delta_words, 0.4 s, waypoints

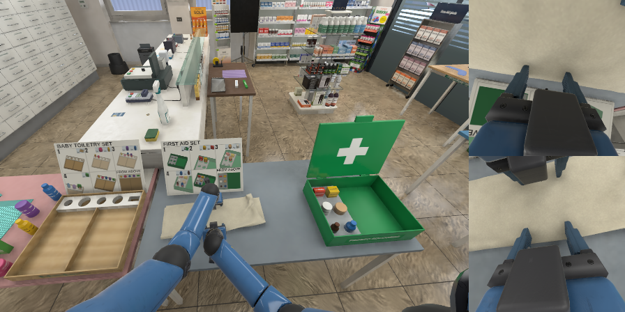R -93 848 418, -9 76 64, 99 0 15, 70. L -110 850 547, -5 94 34, -99 0 -14, 70. Base. Camera 1648, 0 68 73, 100 0 0

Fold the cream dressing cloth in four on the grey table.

R down 6 tipnear 1 close 10 L down 5 tipaway 0 close 10 B500500500
